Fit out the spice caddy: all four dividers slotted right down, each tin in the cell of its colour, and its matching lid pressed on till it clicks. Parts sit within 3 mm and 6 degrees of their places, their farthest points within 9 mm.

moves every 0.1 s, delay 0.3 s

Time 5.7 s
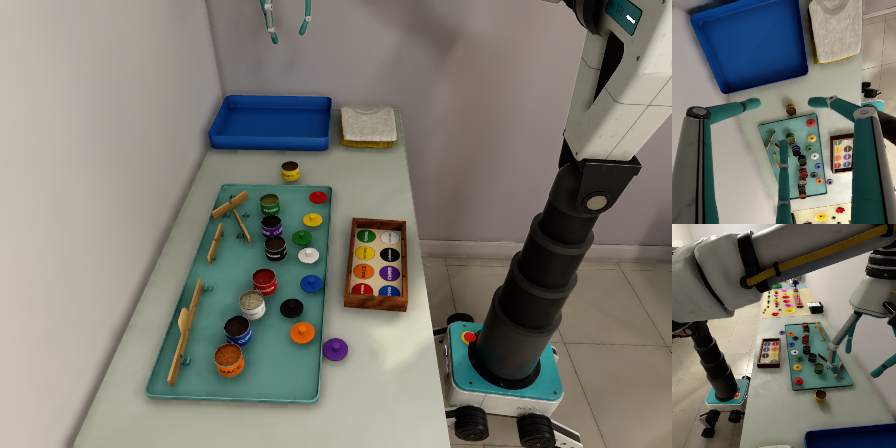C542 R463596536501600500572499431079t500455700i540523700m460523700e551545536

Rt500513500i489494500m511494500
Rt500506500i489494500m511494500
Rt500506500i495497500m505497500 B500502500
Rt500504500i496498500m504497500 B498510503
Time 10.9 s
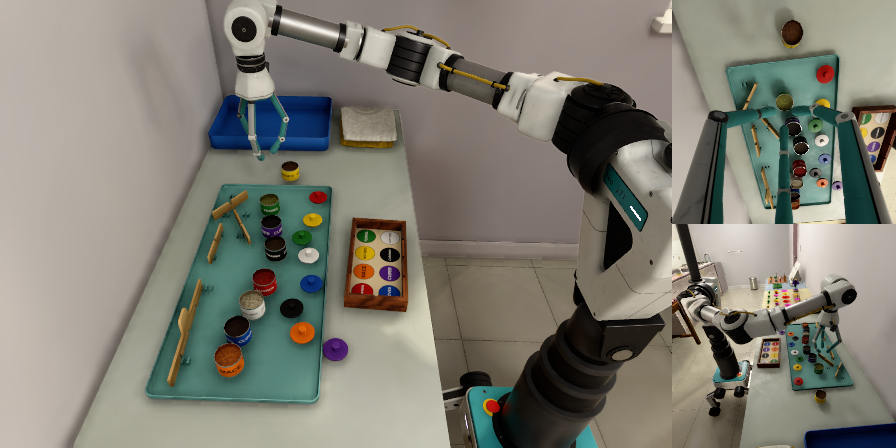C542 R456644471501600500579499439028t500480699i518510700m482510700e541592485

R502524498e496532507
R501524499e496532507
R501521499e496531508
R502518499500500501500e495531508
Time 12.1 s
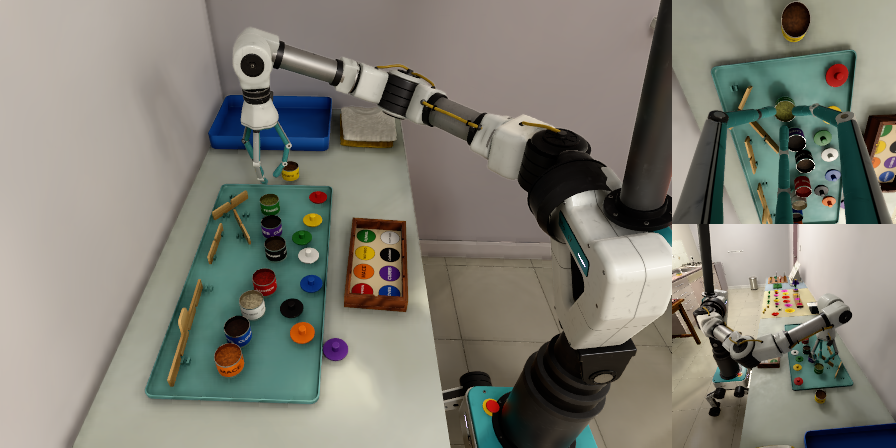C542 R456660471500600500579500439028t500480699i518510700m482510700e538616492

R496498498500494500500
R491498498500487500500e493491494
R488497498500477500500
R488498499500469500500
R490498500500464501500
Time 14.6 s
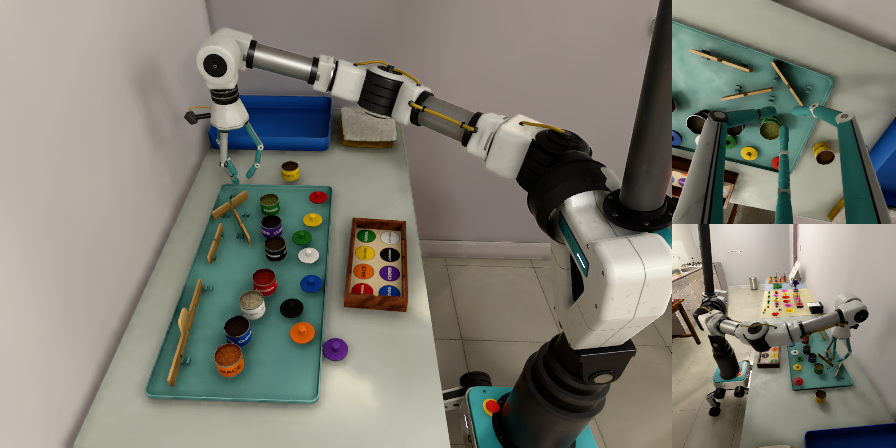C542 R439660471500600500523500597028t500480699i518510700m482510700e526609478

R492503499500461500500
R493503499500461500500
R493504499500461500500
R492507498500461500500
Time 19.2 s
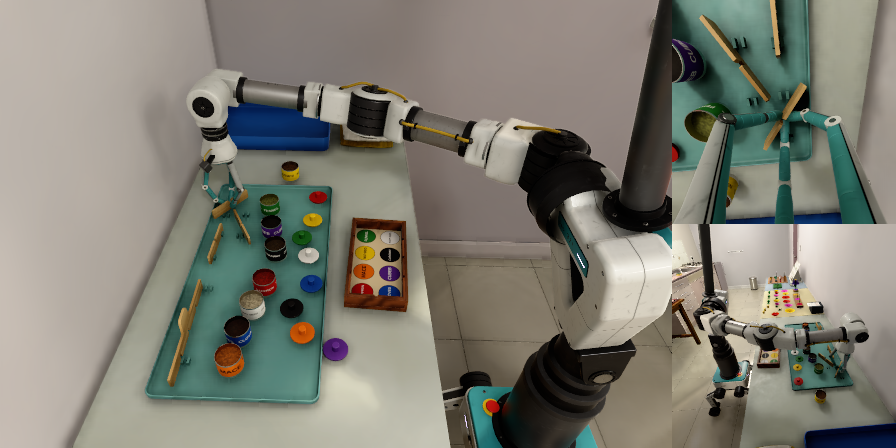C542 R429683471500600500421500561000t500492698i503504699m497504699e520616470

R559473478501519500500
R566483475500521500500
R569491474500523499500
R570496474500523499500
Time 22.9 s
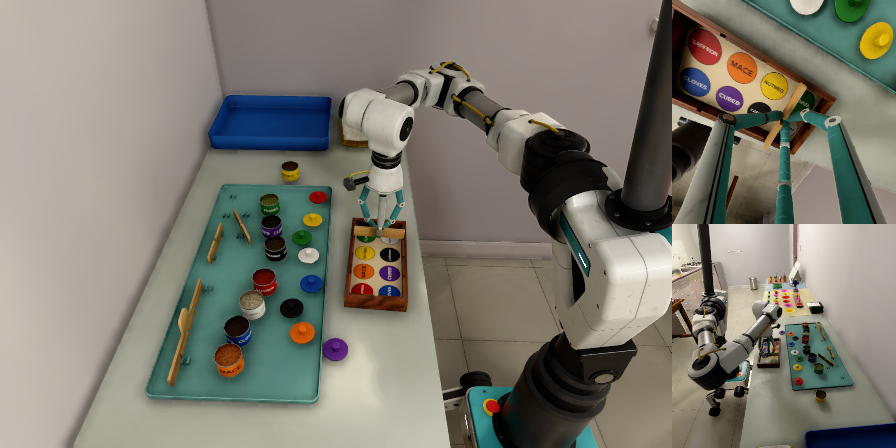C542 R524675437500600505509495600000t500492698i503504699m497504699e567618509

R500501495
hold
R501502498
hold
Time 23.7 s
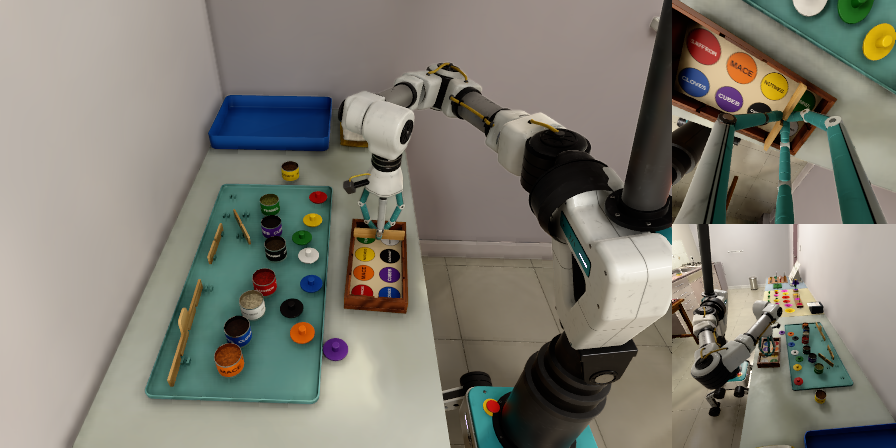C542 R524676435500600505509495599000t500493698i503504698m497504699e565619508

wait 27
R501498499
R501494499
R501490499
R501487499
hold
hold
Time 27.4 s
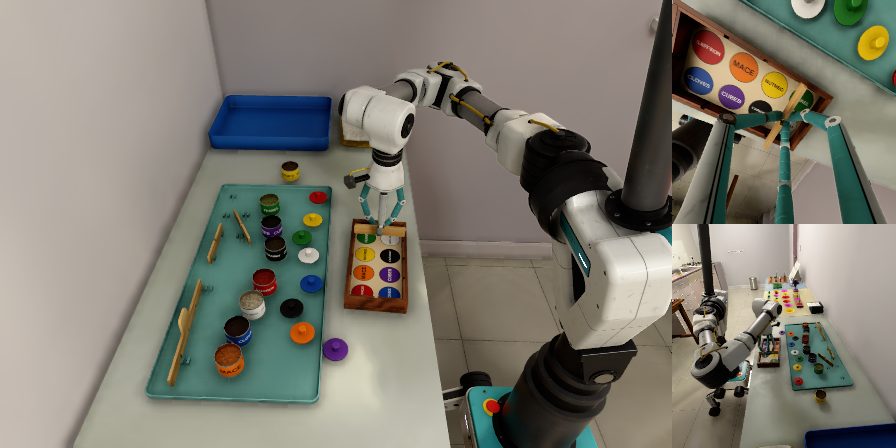C542 R525673435500600505509495599000t500493698i503504699m497504699e565618508

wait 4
R501502499
R501505499
R502508499
R502509499
R502507498
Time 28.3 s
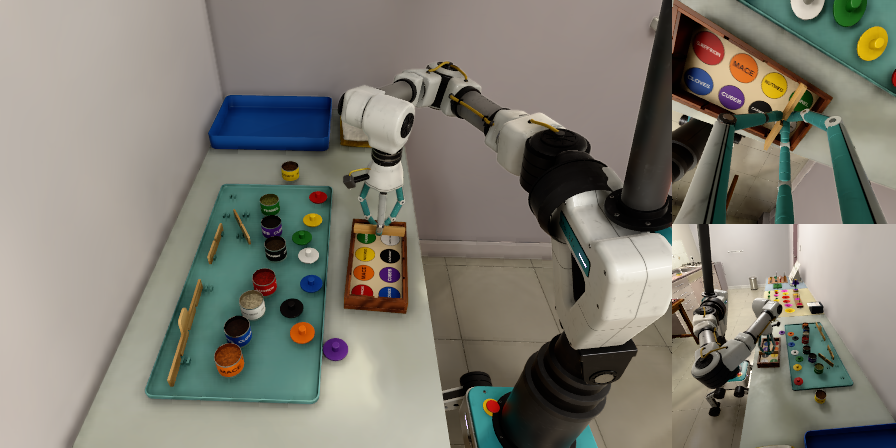C542 R524673435500600505509495599000t500493698i503504699m497504699e565618508

R501505498
R500503497
R500502496
R500502495
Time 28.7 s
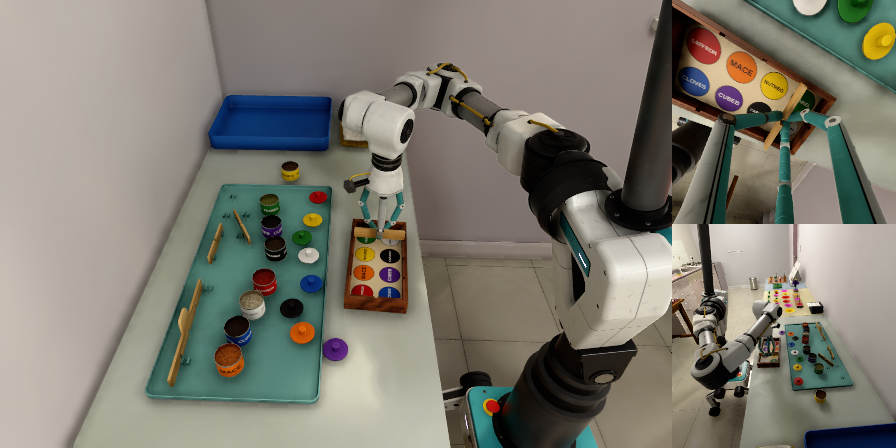C542 R525676435500600505509495599000t500493698i503504698m497504699e566619508

R500502494
hold
R501502497
R501502499
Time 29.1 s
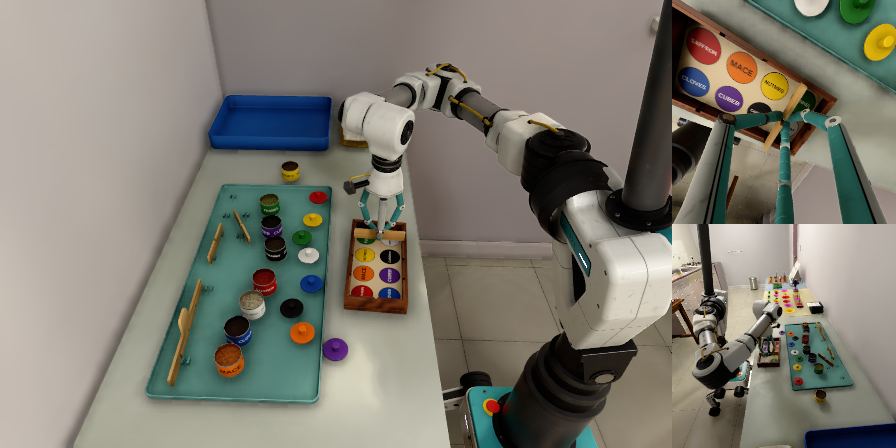C542 R524676435500600505509495599000t500493697i503504698m497504699e565619508

hold
hold
hold
hold
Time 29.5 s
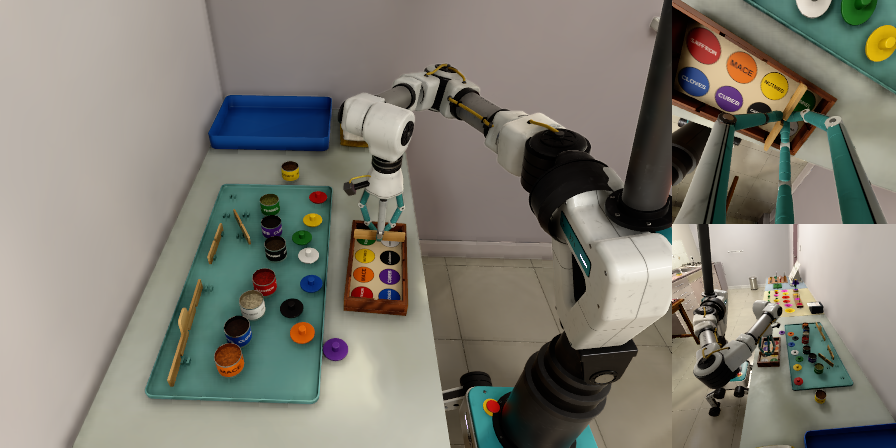C542 R524676434500600505509495599000t500493697i503504698m497504699e564619507

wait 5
R501498499
R501494499
R500491499
R501488499
R501490499
hold
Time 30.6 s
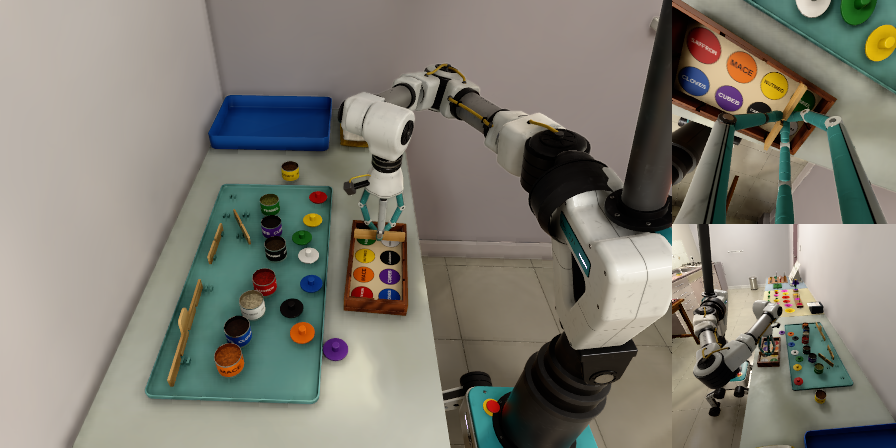C542 R524675434500600505509495599000t500493698i503504699m497504699e564619507

hold
hold
hold
hold
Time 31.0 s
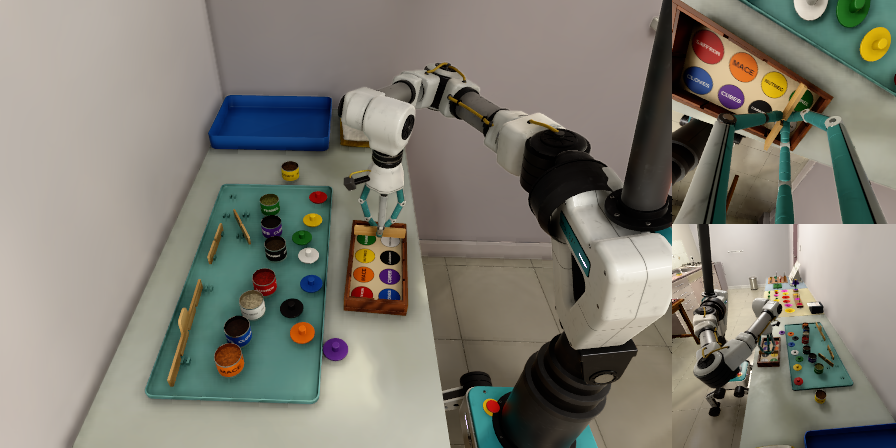C542 R524673434500600505509495599000t500493698i503504699m497504699e564619507

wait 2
R501502498
R501505498501500500500
R501507499
R501508499
R501506499
R501505498501500500500
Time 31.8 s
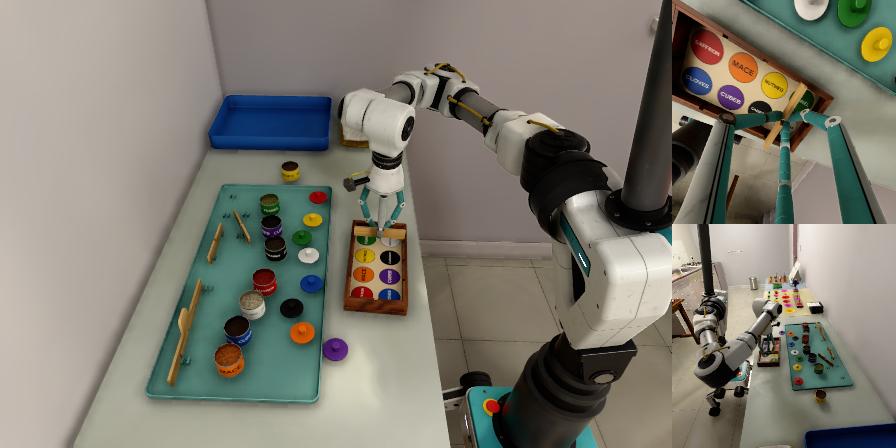C542 R524674434500600506509494599000t500493698i503504699m497504699e563619507

R500502497
R500502495e499498500
R500502494
R500502494
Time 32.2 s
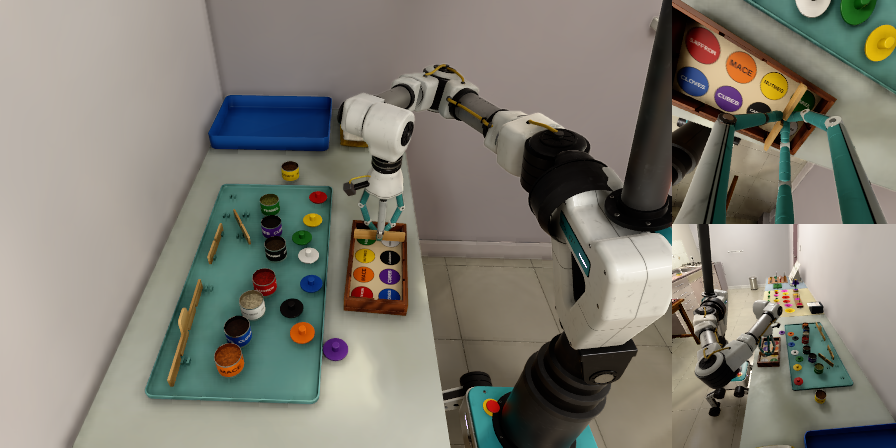C542 R524676434500600506509494599000t500493697i503504698m497504699e563620507

hold
R500502498
hold
hold
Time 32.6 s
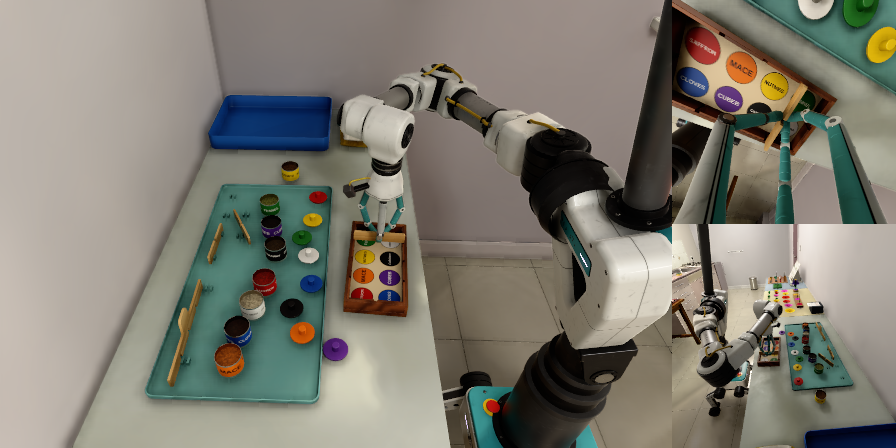C542 R524676433500600507509493599000t500493697i503504698m497504699e562619506

hold
hold
hold
hold
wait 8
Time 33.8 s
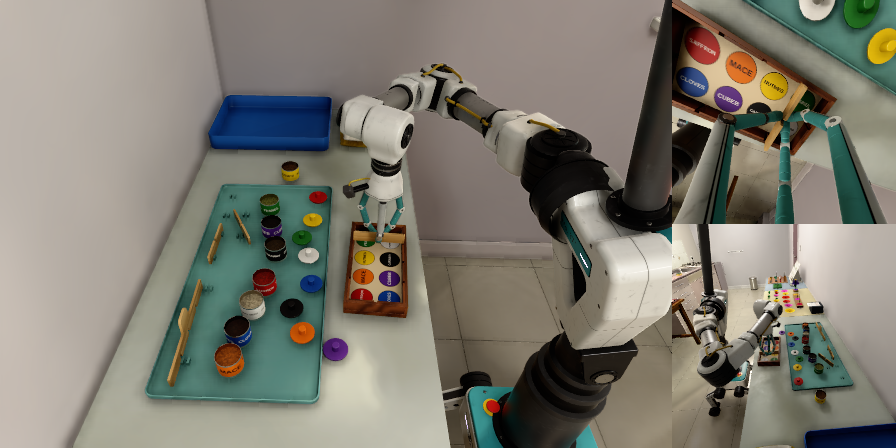C542 R524676433500600507509493599000t500493697i503504698m497504699e561619506

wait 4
R501498500
R501494500
R501491499
R501488499500500500500
hold
R501493499
hold
R501498499
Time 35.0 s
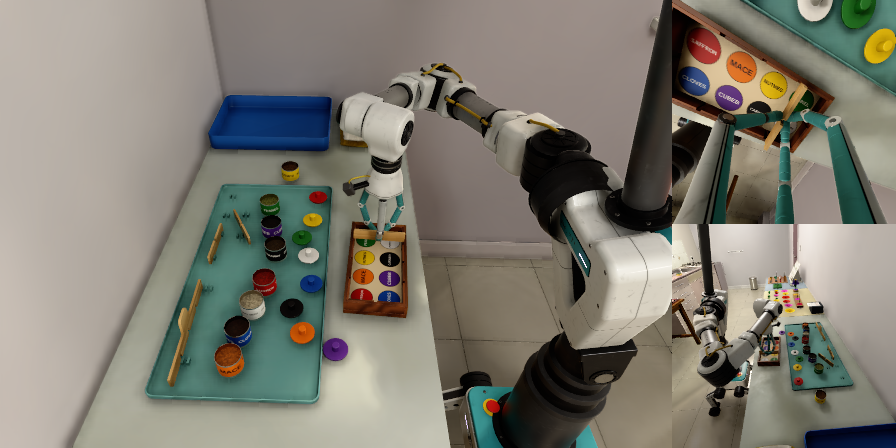C542 R524675433500600507509493599000t500493697i503504699m497504699e561618506

hold
hold
hold
R501501498
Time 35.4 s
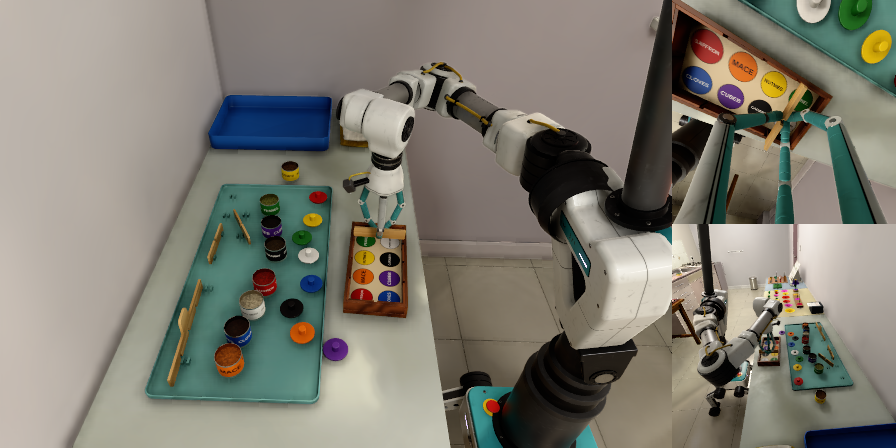C542 R524673433500600507509493599000t500493697i503504699m497504699e561618506

R501503497
R501505497
R500506497
R500505498
R500504498
R501502499
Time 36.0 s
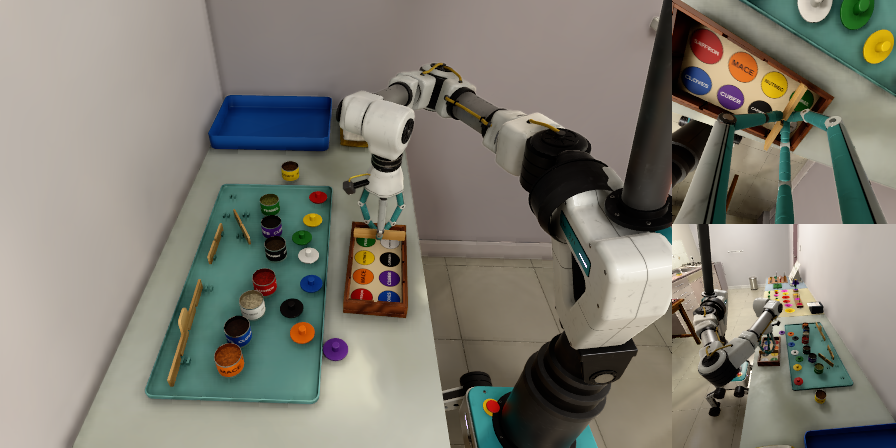C542 R524674433500600507509493599000t500493697i503504699m497504699e561618506

hold
hold
hold
hold
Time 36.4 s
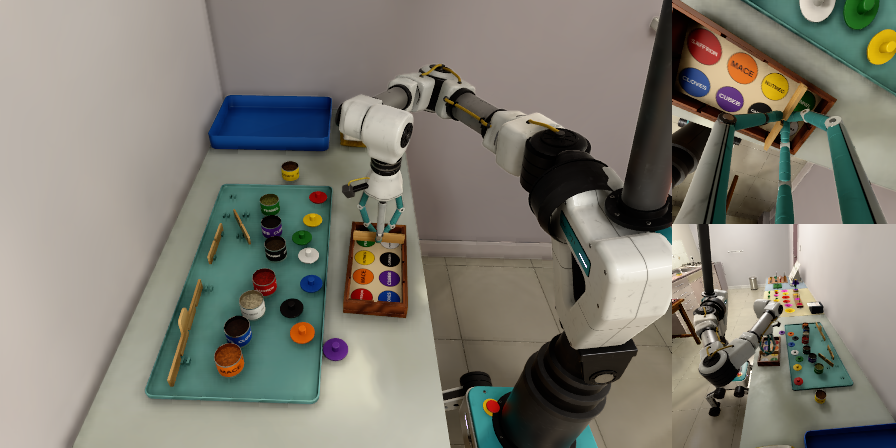C542 R524675432501600507509493599000t500493697i503504699m497504699e561619506

R501500499
hold
R501500498
hold
R501500497
hold
R500500497
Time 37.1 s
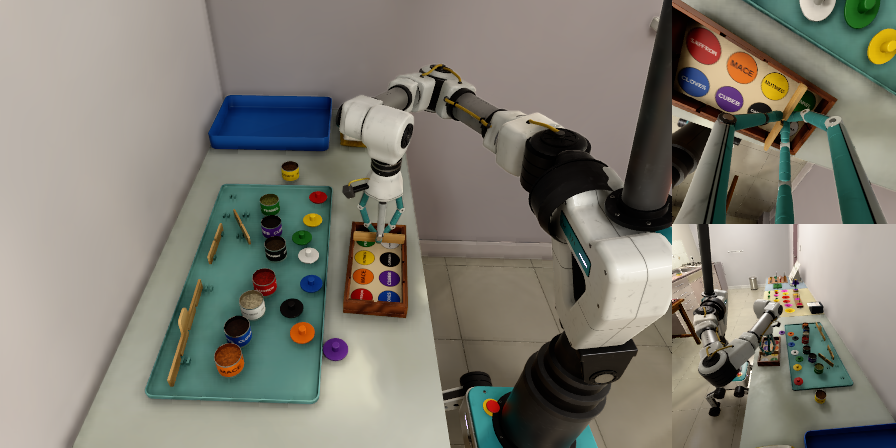C542 R524676432500600507509493599000t500493697i503504699m497504699e561619506

R500499498
hold
hold
hold
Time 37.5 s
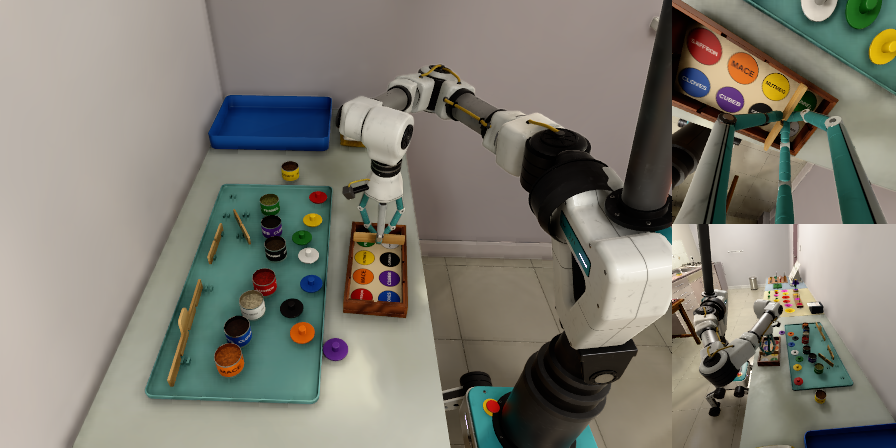C542 R524676432500600507509493599000t500493697i503504699m497504699e560619506

R501499499
R501500499
R501501500
R501503500
R501505499
R501506499
R501507499
R501508499
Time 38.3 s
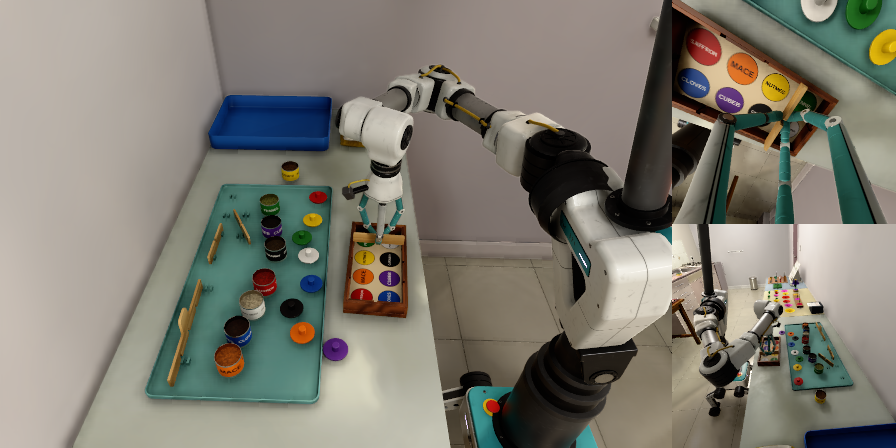C542 R524676432500600507509493599000t500493697i503504699m497504699e561619506

R501508499
R501508499
R501508499
R501508499
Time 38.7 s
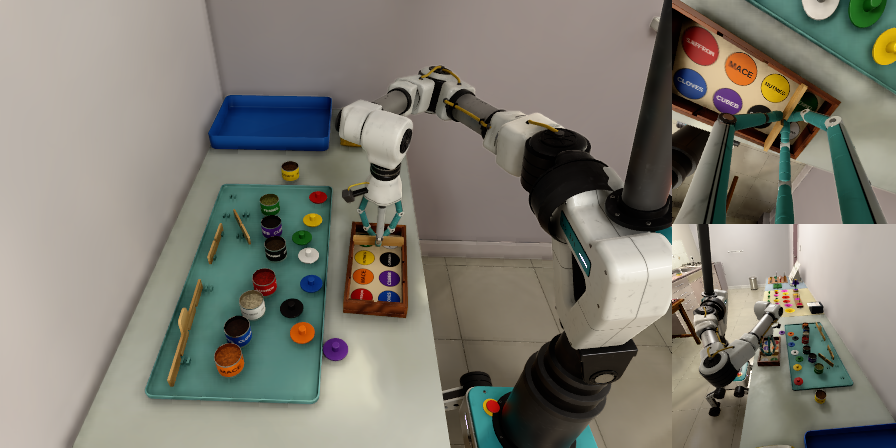C542 R524679432501600507509493599000t500493697i503504699m497504699e561620506

R501508499
R501508499
R501508499
R501506499
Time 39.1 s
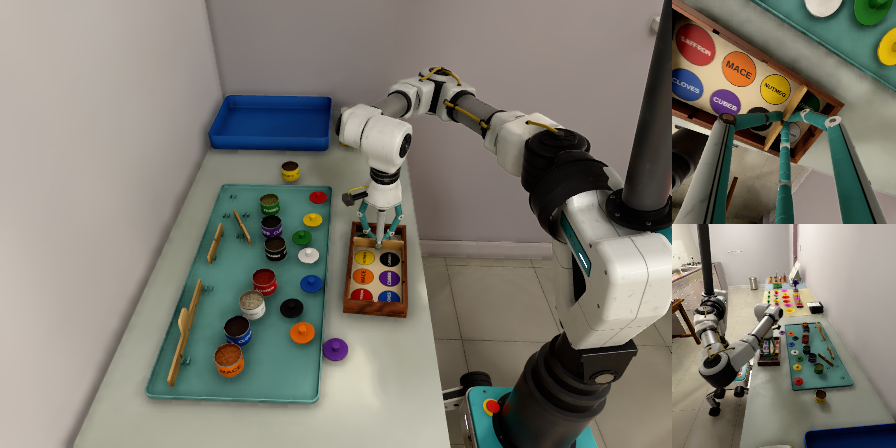C542 R524681432500600507509493599000t500493697i503504698m497504699e561621506

R501499499
hold
hold
hold
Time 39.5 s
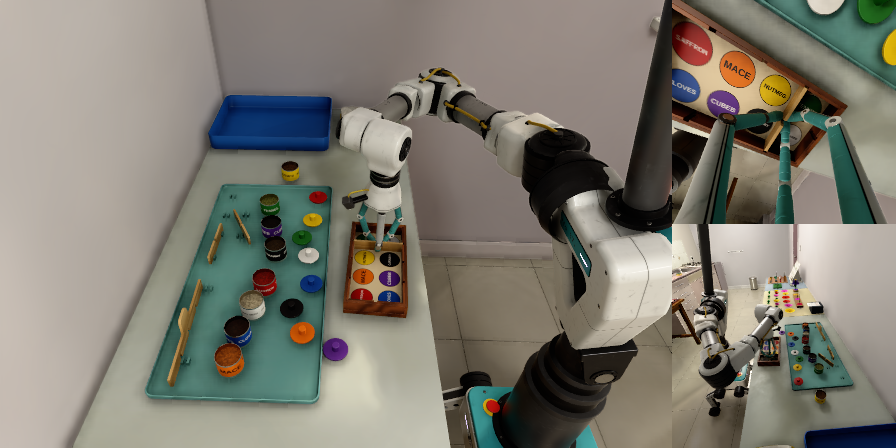C542 R524683432500600507509493599000t500493697i503504698m497504699e561621506

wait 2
Rt500524490i470481483m531480482
Rt500509497i488492495m512492495
Rt500499500i501500500m499500500
Rt500499500i501500500m499500500
Rt500499500i501501500m499501500
Rt500499499i501500499m499500499
Rt500495500i505502500m496502500
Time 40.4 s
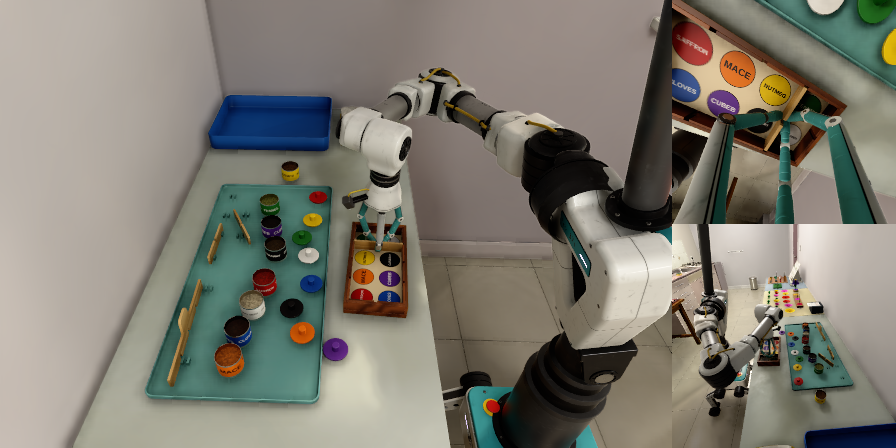C542 R524682432500600507509493599001t500491698i504505699m496505700e561621506

Rt500488501i510504500m490504500
R501498499i511504501m490504500
Rt500495501i507502500
Rt500500501
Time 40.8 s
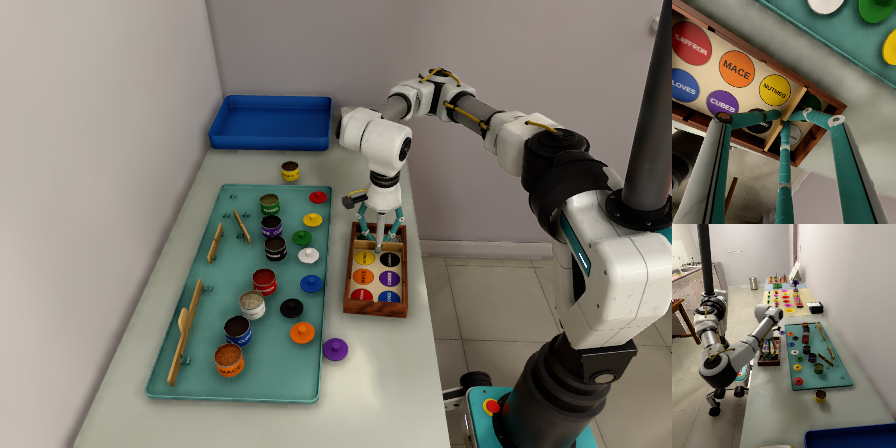C542 R524683432501600507509493599010t500487698i508507699m492507700e561622506

Rm499500500
R501498499
R501497499
hold
R500496499t500501500
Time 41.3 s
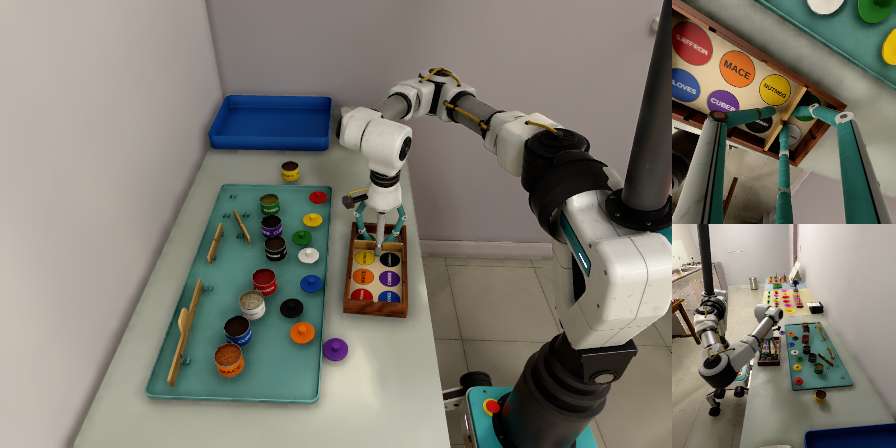C542 R524682432500600507509493599027t500479699i517510699m483510699e561621506

R500496499
hold
hold
hold
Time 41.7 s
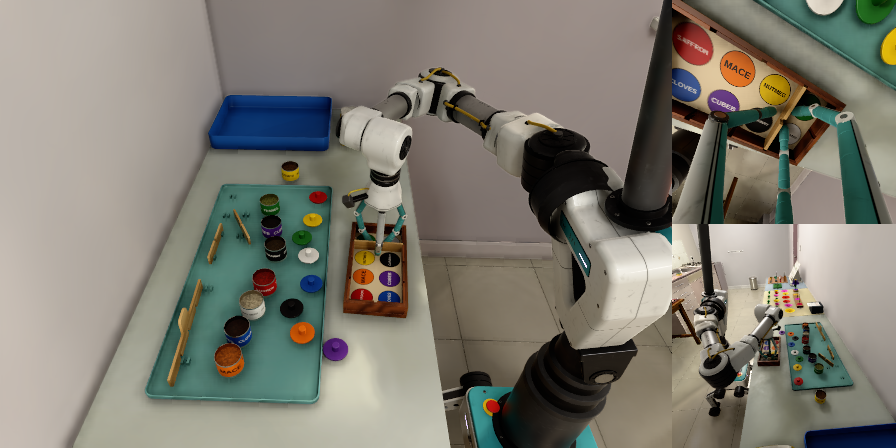C542 R524682432500600507509493599026t500480699i517510699m483510699e561621506

R500492499t500499500i501501500m499500500
R497484500
R485472502500504500500
R471465505500509500500
R454467509499516500500
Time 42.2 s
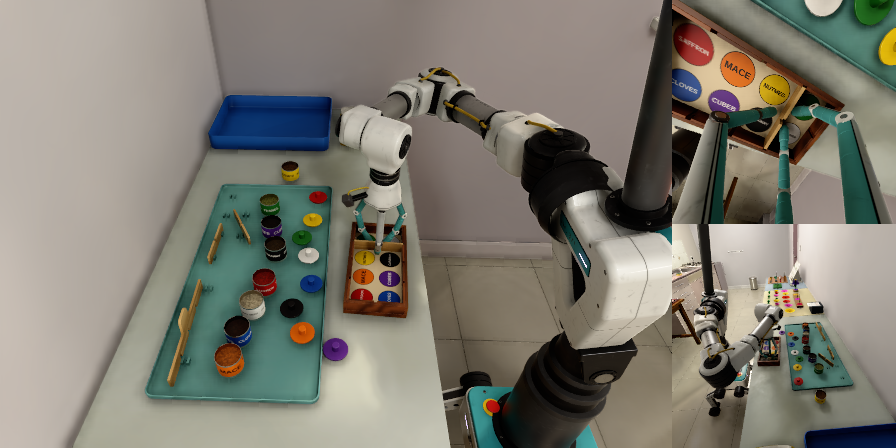C542 R524681432500600507509493599026t500481699i517510699m483510699e561621506

R441474512499522501500
R433483515499526501500
R429490516499528502500e476497486
R428495516499529502500e475498485
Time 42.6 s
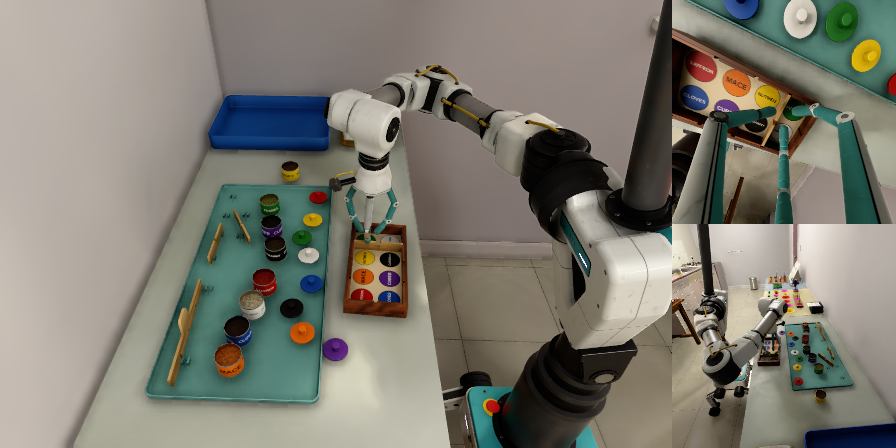C542 R516672434501600506517494598028t500480699i518511699m482510700e557619504

R428498516499529502500e474498483
R428499516499529502500
R428499516499529502500
R428499516499529502500
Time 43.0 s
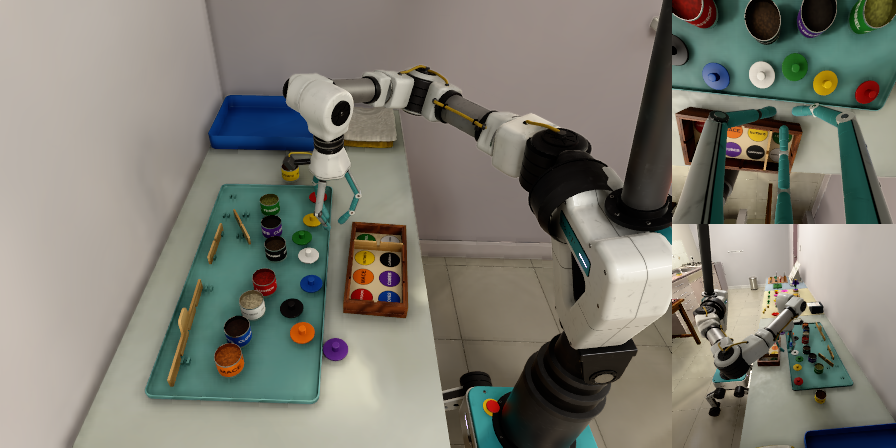C542 R494668438502600504545495589028t500480699i518511699m482510700e549618500

R428499515499528503500
R428500515499526503500
R431502514500523502500
R443506512500516502500
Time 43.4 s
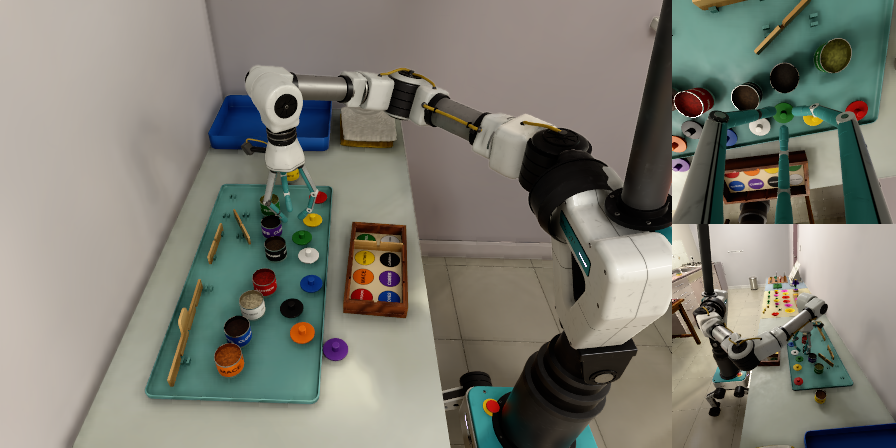C542 R470668443503600501571497570028t500480699i518511699m482510700e539617492

R458510509
R475509505
R488507503
hold
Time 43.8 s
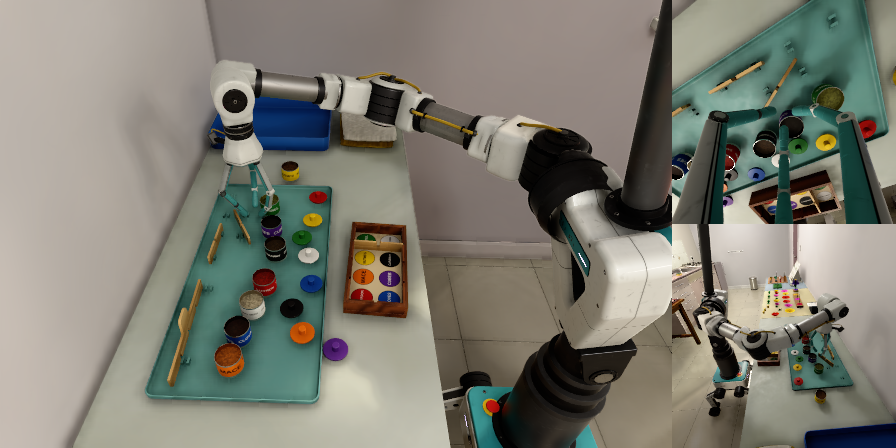C542 R448669448502600499587499550028t500480699i518511699m482510699e528616481

R500501499
hold
hold
R501505500
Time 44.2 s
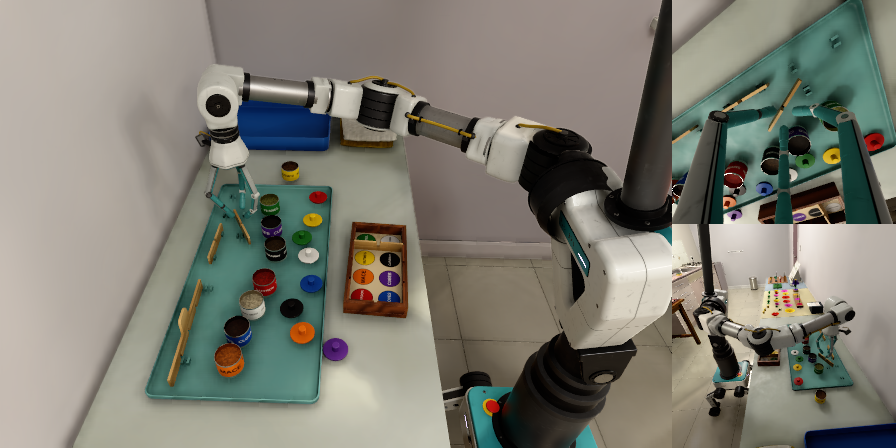C542 R441672449501600500588500547028t500480699i518511699m482510699e525616477

R500513500
R500523501501501500500
R500529500
R501527499
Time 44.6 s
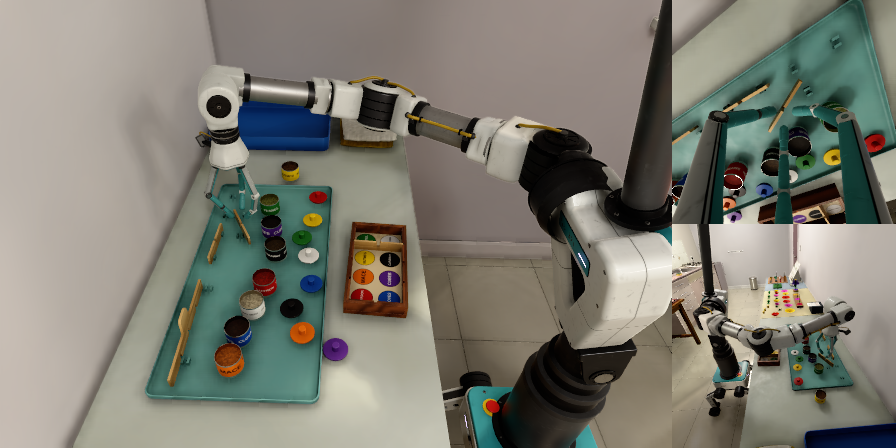C542 R441672449500600500588500547028t500480699i518511699m482510700e525616477

R501521499
R501512499
hold
hold
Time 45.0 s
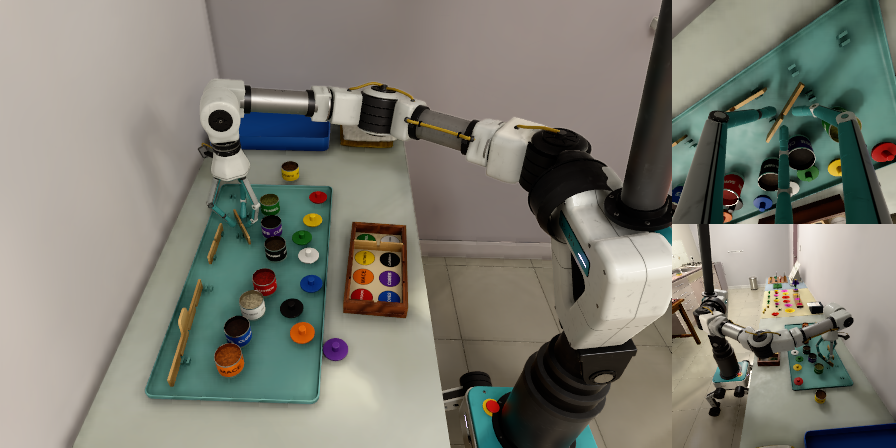C542 R441680450500600500589499546028t500480699i518511699m482510699e525620477

hold
hold
Rt500505500i496498500m504498500
hold
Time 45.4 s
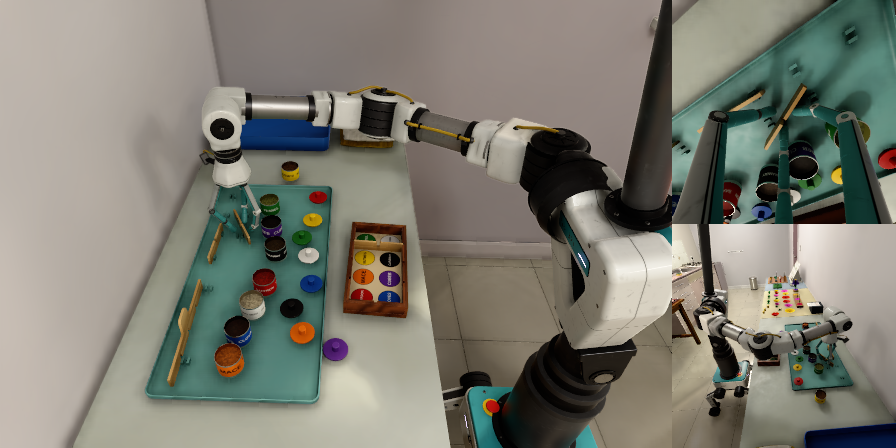C542 R441684450500600500589500546028t500480699i518511699m482510700e525621478

Rt500505500i496498500m504498500
Rt500505500i496497500m504498500
Rt500505500m504498500
Rt500505500i496498500m504497500
Rt500505500i496498500m504497500
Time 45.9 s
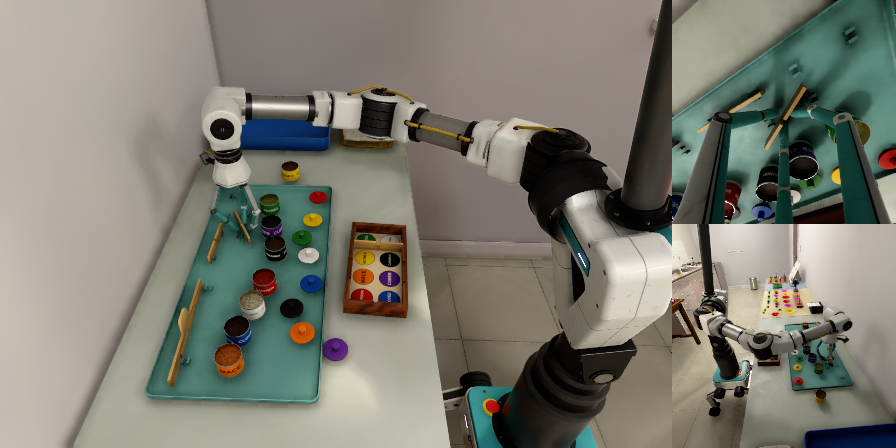C542 R441684450500600500589500546018t500485699i514508699m486508699e525621478

Rt500505500i496498500m504497500
Rt500500499i496497500m505497500
Rt500499499i501500500m505496499
Rm506496499
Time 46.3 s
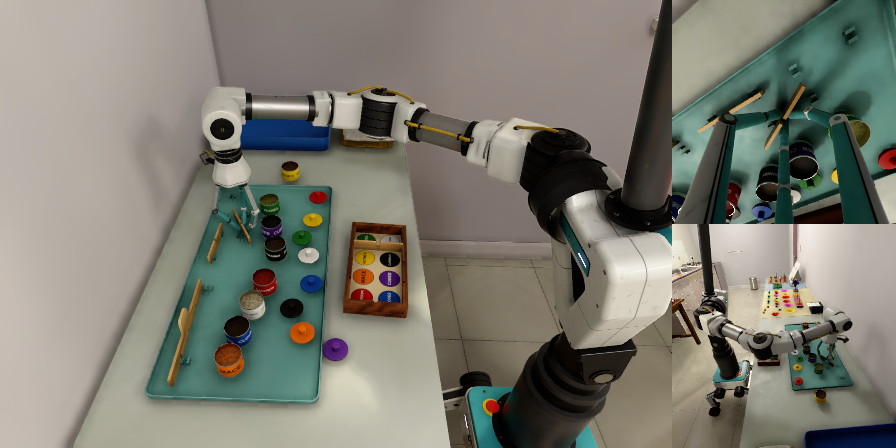C542 R441684450500600500589500546008t500491700i509506699m490506700e525621478

Rt500508498i493495497m508494496
Rt500520492i477486489m521486488
Rt500531486i464479480m533479479
R502495499t500533484i462478477m536477476
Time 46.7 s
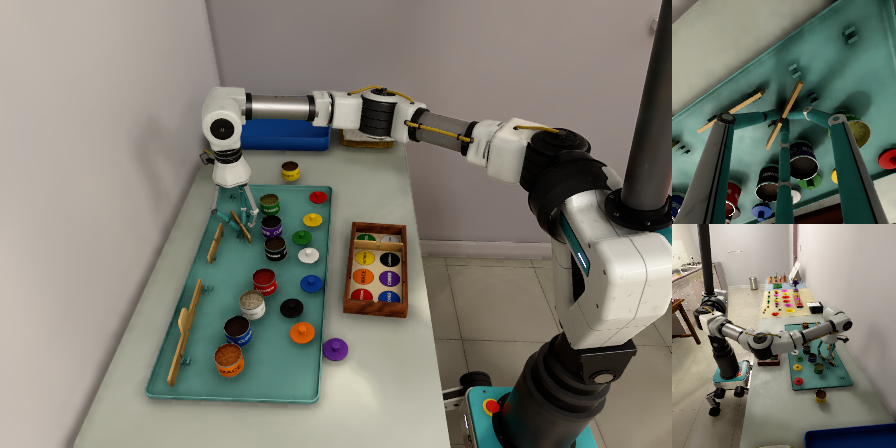C542 R441684450500600500589499546006t500489700i509506700m495504700e525621478

R502490499t500531485i463478477
R506479497500498500500
R514466494500496500500
R526460488500491500500
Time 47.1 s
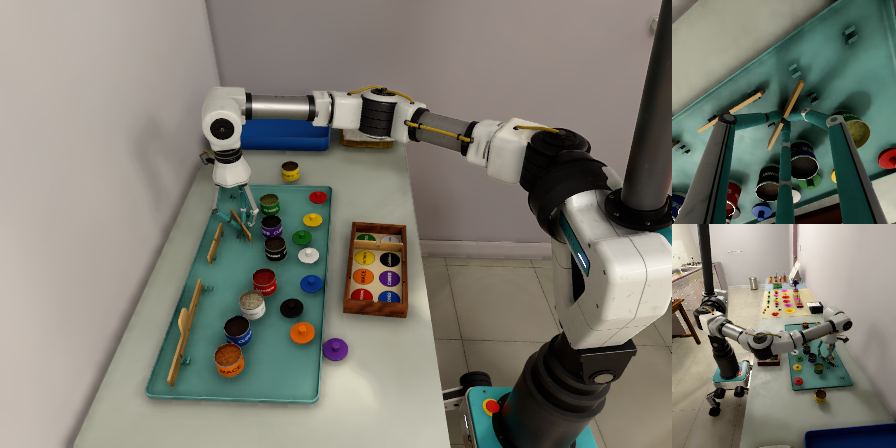C542 R441683450500600500589499546000t500493698i505504698m498505698e525621478

R541461483500485500500
R553469478500480500500
R560478476500477500500
R564487474500476499500
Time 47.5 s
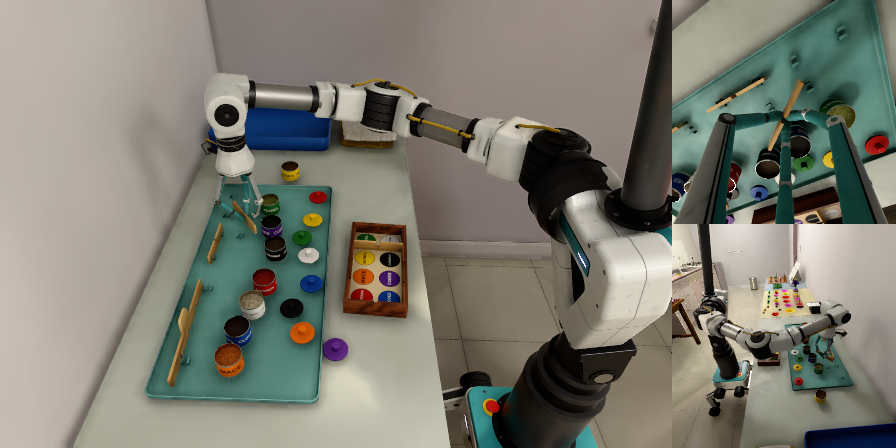C542 R446674448500600500586500551000t500493698i505504698m498505698e527618480

R565494473500475499500
R565497473500475498500
R566498473500475498500e522502518
R566499473500475498500e520501516
